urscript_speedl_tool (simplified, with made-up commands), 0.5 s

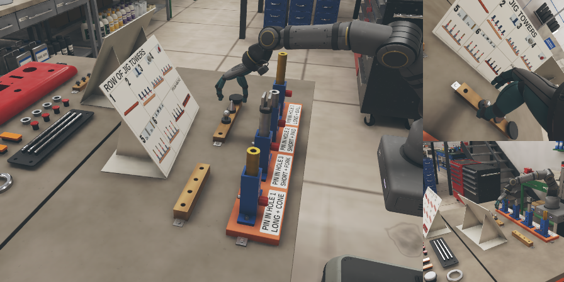R 62 507 1028, 0 100 0, -96 1 28, 60, tips 12 3 104, 18 76 106, 3 76 105. Base. Camera 1521, 0 54 84, 100 0 0

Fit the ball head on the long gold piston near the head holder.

speedl(in_tool([-0.060, 0.040, 0.077, -0.01, -0.01, -0.02]), a=5)
rq_move(63)
set_thumb([0.000, 0.000, 0.000])
set_index([0.000, 0.000, 0.000])
set_middle([0.000, 0.000, 0.000])
set_base([0.000, 0.000, 0.000])
